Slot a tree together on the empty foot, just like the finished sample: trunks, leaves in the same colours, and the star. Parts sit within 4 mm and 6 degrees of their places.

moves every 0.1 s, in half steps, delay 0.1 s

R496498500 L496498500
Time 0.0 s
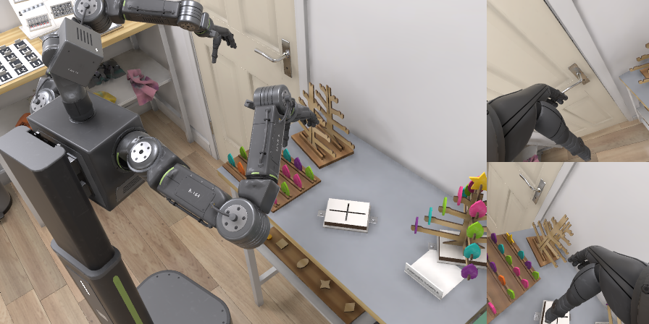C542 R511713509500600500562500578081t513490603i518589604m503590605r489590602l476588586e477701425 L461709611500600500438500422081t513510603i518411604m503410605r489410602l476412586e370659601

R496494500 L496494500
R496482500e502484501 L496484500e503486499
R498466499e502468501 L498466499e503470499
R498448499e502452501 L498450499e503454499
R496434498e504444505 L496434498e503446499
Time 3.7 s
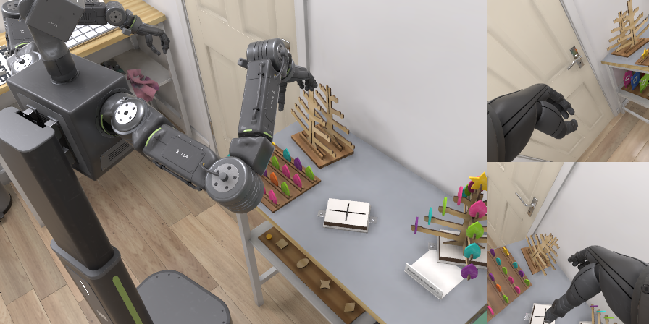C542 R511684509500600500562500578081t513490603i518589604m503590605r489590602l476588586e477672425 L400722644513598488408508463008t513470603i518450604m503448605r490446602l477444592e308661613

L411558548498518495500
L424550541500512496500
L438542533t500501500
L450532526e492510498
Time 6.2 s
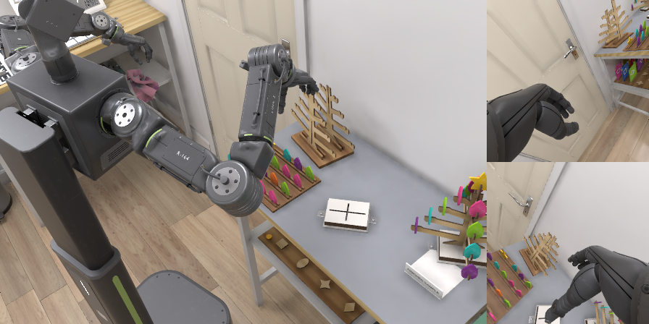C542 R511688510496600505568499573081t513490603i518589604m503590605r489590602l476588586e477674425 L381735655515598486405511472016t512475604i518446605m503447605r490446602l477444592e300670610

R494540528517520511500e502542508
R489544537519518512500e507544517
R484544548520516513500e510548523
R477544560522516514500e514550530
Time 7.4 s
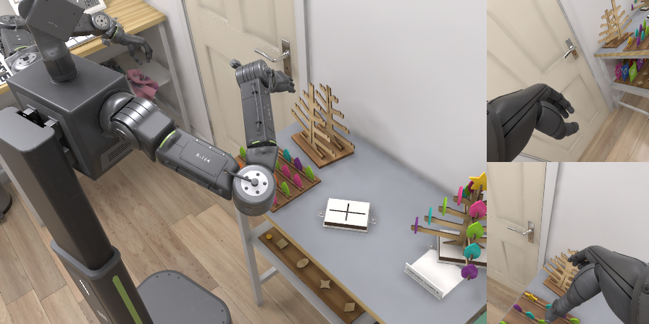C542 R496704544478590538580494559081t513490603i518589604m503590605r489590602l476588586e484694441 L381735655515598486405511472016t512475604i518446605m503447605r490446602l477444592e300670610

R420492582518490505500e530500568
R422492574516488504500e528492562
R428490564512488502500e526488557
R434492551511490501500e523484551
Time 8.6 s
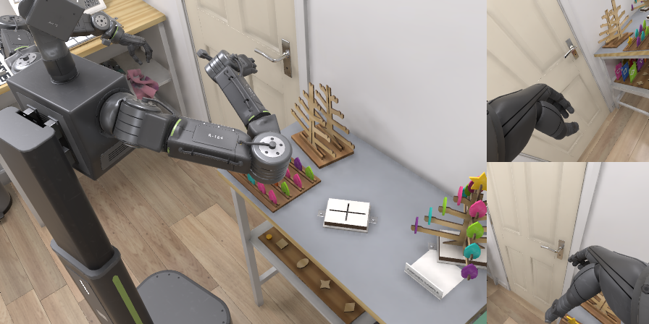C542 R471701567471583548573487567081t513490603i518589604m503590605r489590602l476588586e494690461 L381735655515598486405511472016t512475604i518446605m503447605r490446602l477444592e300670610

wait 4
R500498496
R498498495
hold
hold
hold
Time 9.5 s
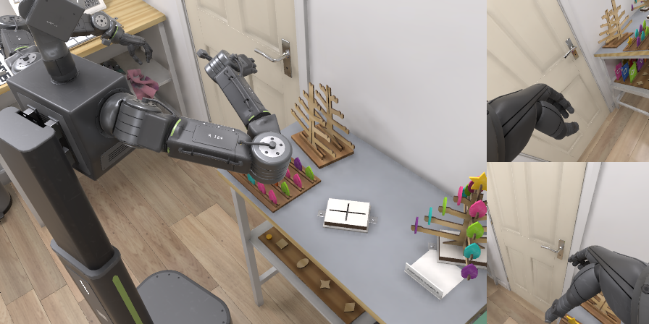C542 R471701566470583548573487567081t513490603i518589604m503590605r489590602l476588586e494690461 L381735655515598486405511472016t512475604i518446605m503447605r490446602l477444592e300670610

hold
B501495496
B503486489
B506474480
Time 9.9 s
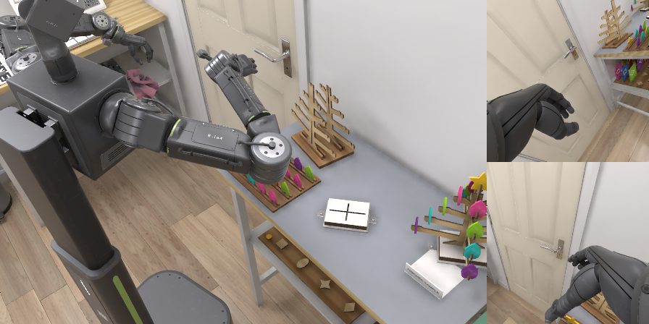C542 R472701565471583548573487567081t513490603i518589604m503590605r489590602l476588586e494690460 L383735655515598486404511473016t512475604i518446605m503447605r490446602l477444592e301670610

B508463472
B509453464
B511445458
B512439453
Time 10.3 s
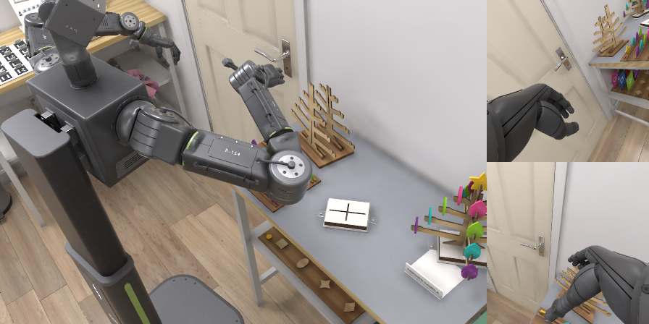C542 R494701547475583550579487560081t513490603i518589604m503590605r489590602l476588586e504690443 L413735644514598485402511482016t512475604i518446605m503447605r490446602l477444592e323670608

B512436451
B512435450
R497498496 B512437451
B511440454
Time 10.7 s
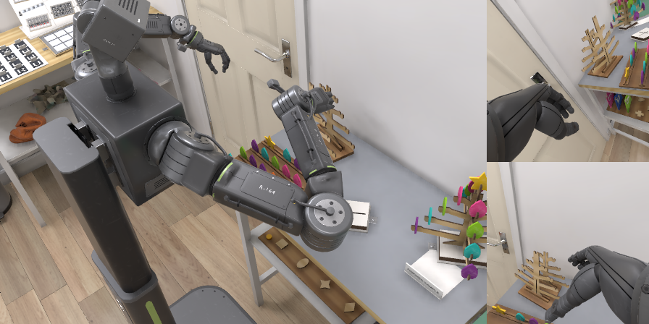C542 R528701511484583554588487546081t513490603i518589604m503590605r489590602l476588586e522690403 L464735620511598483401511498016t512475604i518446605m503447605r490446602l477444592e373670597

B510446458
B509454465
B507464472
B505475481
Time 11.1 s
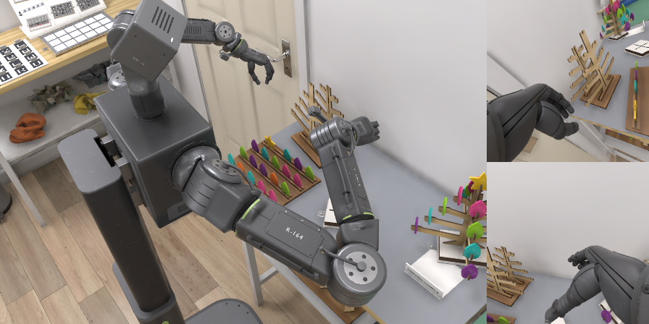C542 R545701485489582556592487537081t513490603i518589604m503590605r489590602l476588586e528690382 L492734600509598482401510508016t512475604i518446605m503447605r490446602l477444592e397670588

B503488490
hold
hold
hold
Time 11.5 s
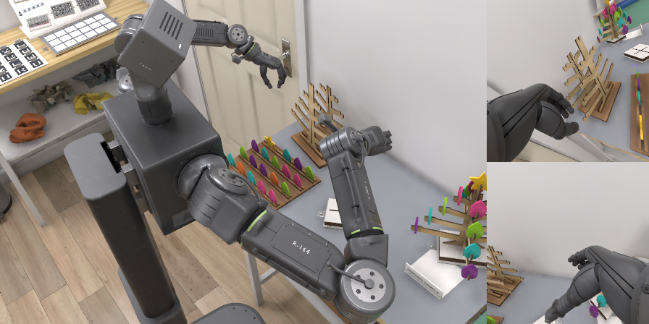C542 R549701479491583556593487535081t513490603i518589604m503590605r489590602l476588586e530690374 L499735595509598482401511510016t512475604i518446605m503447605r490446602l477444592e406670584

hold
hold
R499502511t500503501i500497501m500497500r500497500l500498501
R496502534t500509501i500491501m500491500r500491500l500494503
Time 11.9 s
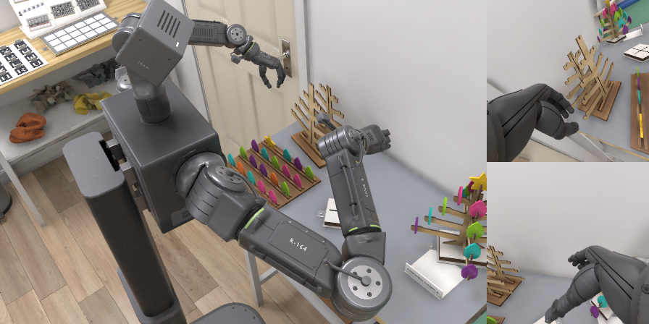C542 R549701479491583556593487535081t513490603i518589604m503590605r489590602l476588586e530690374 L499735595509598482401511510016t512475604i518446605m503447605r490446602l477444592e406670584

R492504562t500512501i500488501m500488500r500488500l500492504
R489504585t500512500i500488500m500488500r500488500e541528594
R488504604t500511500i500490500m500488500r500488500l501494503e548508609
R487504618t500511500i500489500m500488500r500488500l501491502e552484620
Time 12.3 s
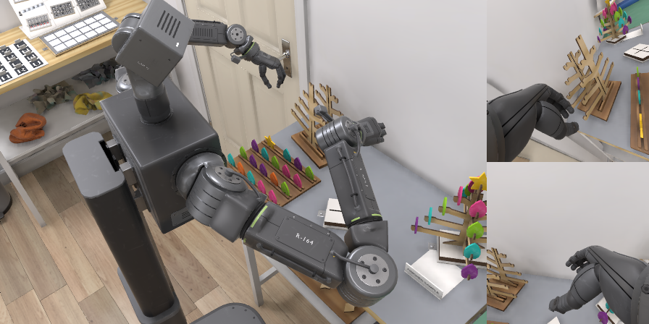C542 R548702489490583555593487535060t513503605i518575605m503576605r490576602l476580590e534694383 L499735596509598482401511510016t512475604i518446605m503447605r490446602l477444592e406670584

R487504627t500513500i500489500m500488500r500488500l500487502e549472630
R486500633t500512500i500489500m500488500r500488500l500486501e542464635
R485496635t500510500i500488500m500488500r500488500l500489500e533458635
R485492635t500510500i500494500m500495500r500495500l500490500e522456634
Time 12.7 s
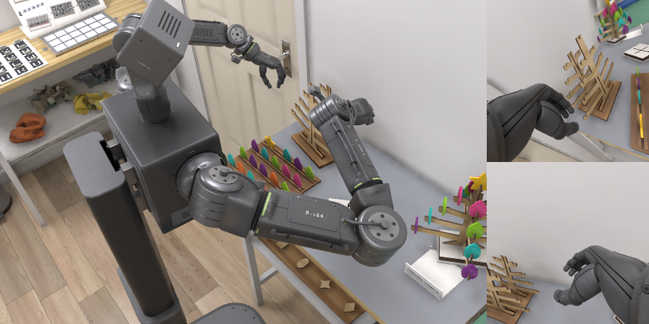C542 R546703510490583555593488535032t513517605i518562606m503561605r490561602l477565592e542691402 L499735596509598482401511510016t512475604i518446605m503447605r490446602l477444592e406670584

R485490635t500503500i500494500m500495500r500495500l500497500e509464636
R488488634t500504500m500497500l500495500e496476636
R487494631t500503499i500496499m500498499e484488632
R487502627t501513496i500492497m500496498e476494623
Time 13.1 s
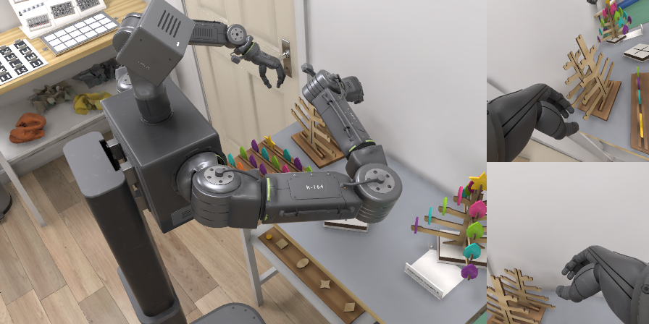C542 R544702532490583555593488535019t513523605i518554606m503555605r490555602l477557592e544685424 L499735596509598482401511510016t512475604i518446605m503447605r490446602l477444592e406670584

R487514615t500502500i500499500m500499500e470500613
R489520603503502499500t500498501i500502501e466504598
R491524586
R493528569
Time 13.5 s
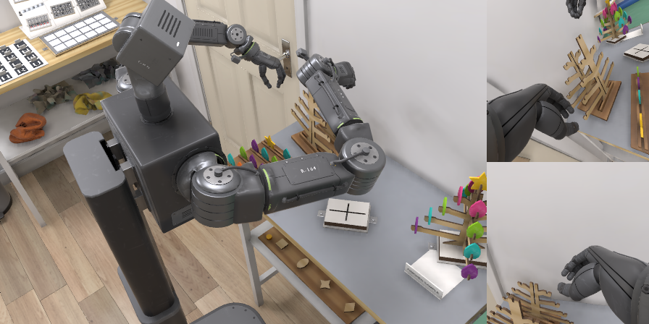C542 R542704551490583555593488535013t513527604i518552605m503553605r490554602l477555592e540685443 L498735596509598482401511510016t512475604i518446605m503447605r490446602l477444592e406670584

R493526551
R496522538
R498514521
hold
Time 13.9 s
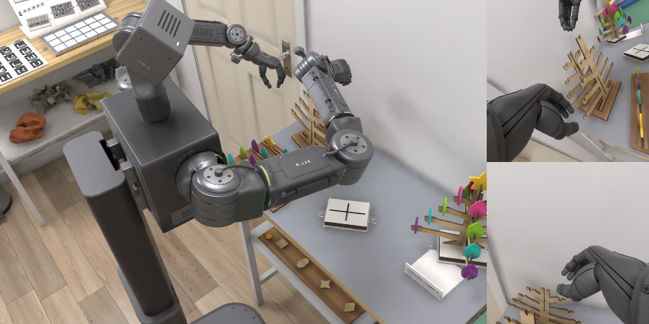C542 R542708560491583555593487534015t513525605i518553605m503554605r490554602l477555592e536686452 L499735596509598482401511510016t512475604i518446605m503447605r490446602l477444592e406670584

hold
hold
hold
R495514509
R491530520
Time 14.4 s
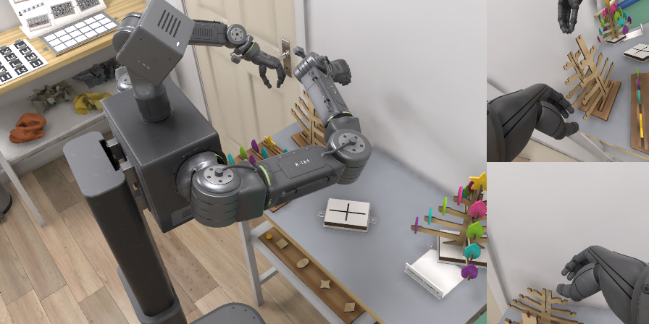C542 R542709561491583556593487534015t513525605i518553605m503554605r490554602l477555592e535687453 L499735596509598482401511510016t512475604i518446605m503447605r490446602l477444592e406670584

R489550533
R489560537501500498500
R490564536e470520536
R492562528e475512530
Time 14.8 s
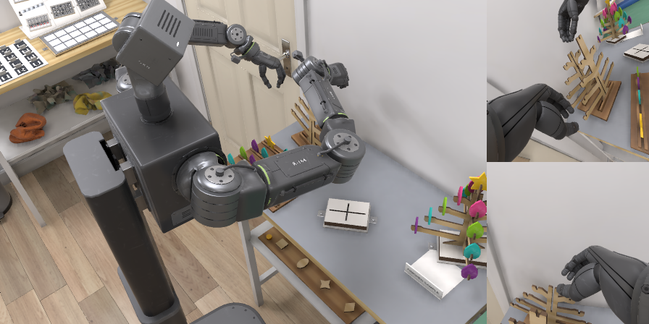C542 R540715565491583556593487534016t513525605i518553605m503554605r490554602l477555592e531690457 L498735596509598482401511510016t512475604i518446605m503447605r490446602l477444592e406670584

R495552518e482506522
R496540512e487500516
R498524504e492498511
hold
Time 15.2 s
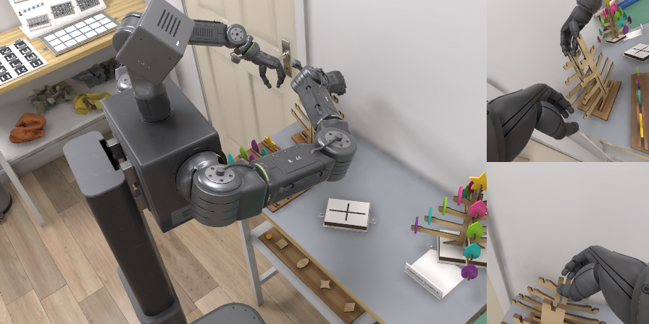C542 R540724570491583556593487534016t513525605i518553605m503554605r490554602l477555592e528691461 L499735596509598482401511510016t512475604i518446605m503447605r490446602l477444592e406670584

hold
hold
hold
Rt500506500i500494500m500494500r500507500l500508500
Rt501509499m500493500
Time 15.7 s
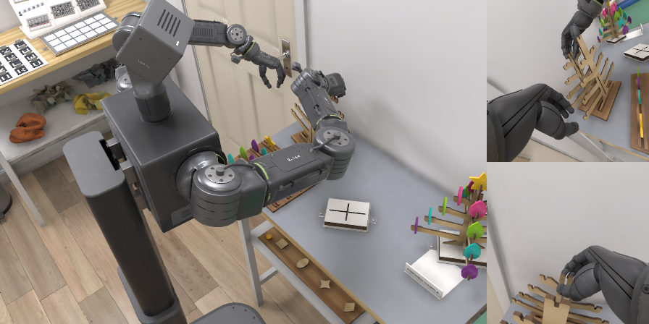C542 R539726570491582556593487534016t513525605i518553605m503554605r490554602l477555592e528691461 L499735596509598482401511510016t512475604i518446605m503447605r490446602l477444592e406670584

Ri500494500
hold
Rt500503500
Rt500505500
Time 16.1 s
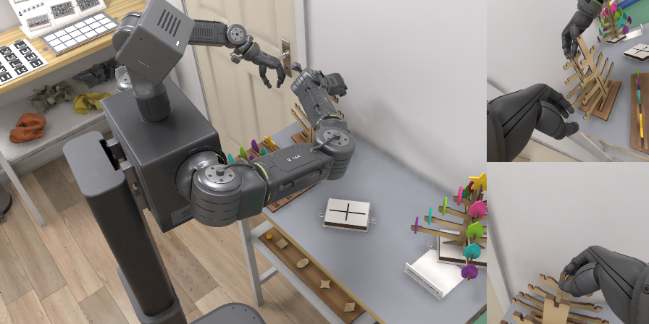C542 R540726570491583556593487534002t513532604i518547606m503548606r490561602l477563592e528691461 L499735596509598482401511510016t512475604i518446605m503447605r490446602l477444592e406670584

Rt499507499i500499499m500498499
Rt499508498i500500499m500497499
Rt499508497m500496498
Ri500498499m500495498
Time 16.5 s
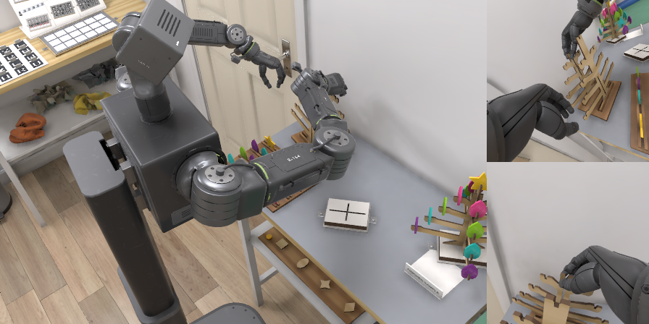C542 R540726570491583556593487534001t513535605i518548606m503548606r490561602l477563592e528691461 L499735596509598482401511510016t512475604i518446605m503447605r490446602l477444592e406670584

Rt498504498i500495499m500493497
hold
hold
R499494497
R499488497
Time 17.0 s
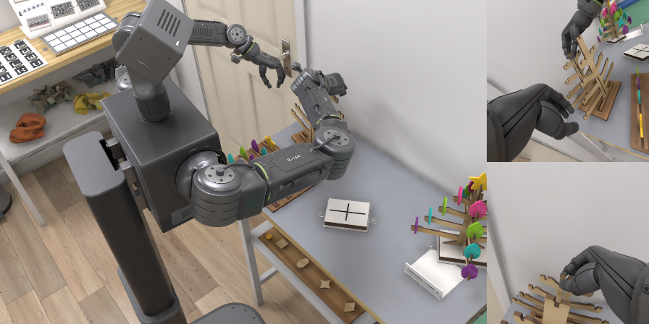C542 R539726570491582556593486534000t512533604i518546605m502546605r490561602l477563592e528691461 L498735596509598482401511510016t512475604i518446605m503447605r490446602l477444592e406670584

R499474497
R498456495e510466503
R499432493e515446501
R500412491e517434502
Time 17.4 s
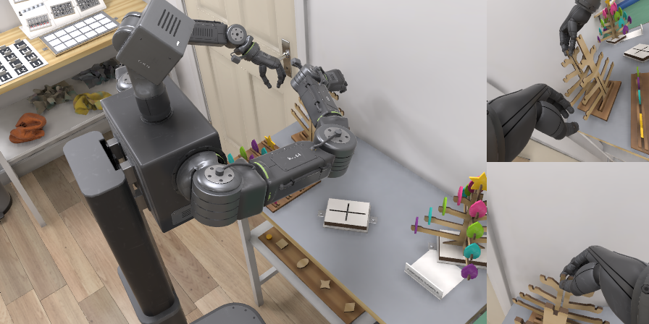C542 R540720570492582556593486534000t512533604i518546605m503546605r490561602l477563592e529687461 L499735596509598481401511510016t512475604i518446605m503447605r490446602l477444592e406670584

R502390488e516432499
R502374483e516432491
R503362477500496500500e517428489
R505358469500492500500e520428479
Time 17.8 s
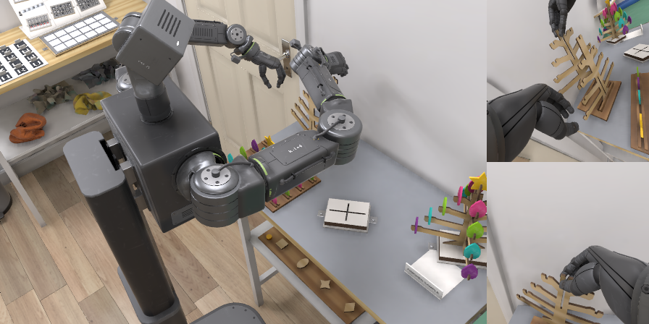C542 R540705569492582556593486534000t512533604i518546605m503545605r490561602l477563592e532679460 L499735596509598481401511510016t512475604i518446605m503447605r490446602l477444592e406670584

R509360457500488500500e523434465
R515366442500482500500e529436450
R520380424499476502500
R525398407499470502500
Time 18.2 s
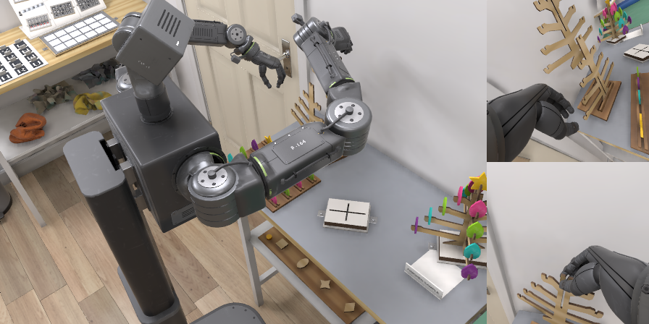C542 R542683562488583555590486540000t512533605i518546605m503545605r490561602l477563592e536668455 L498735596509598481401511510016t512475604i518446605m503447605r490446602l477444592e406670584

R527426390499466502500
R527454376499462502500
R524488365499460502500
R519516361499460502500
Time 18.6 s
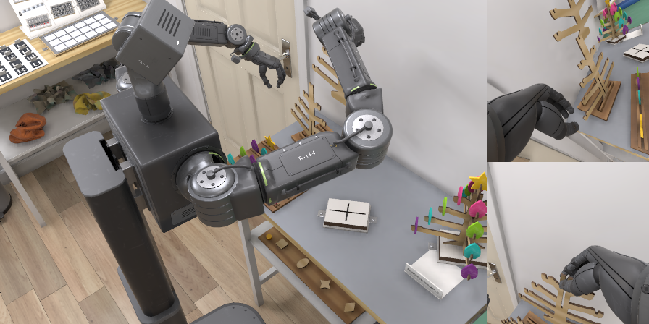C542 R546672545478583552582487556000t512533605i518546605m503545605r490561602l477563592e542664440 L499735596509598481401511510016t512475604i518446605m503447605r490446602l477444592e406670584

R511544363499458502500
R505564367499458502500
R498582375497458501500
R495592382497458501500
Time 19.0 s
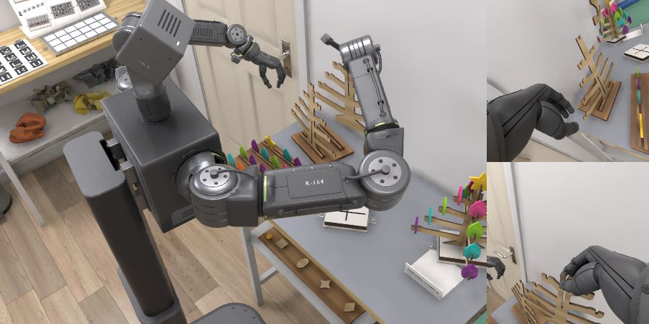C542 R547678524467583545568487573000t512533605i518546605m503545605r490561602l477563592e546671419 L499735596509598482401511510016t512475604i518446605m503447605r490446602l477444592e406670584

R491600389499460502500
R489606392499462502500
R488608399499466502500
R489606406499468502500
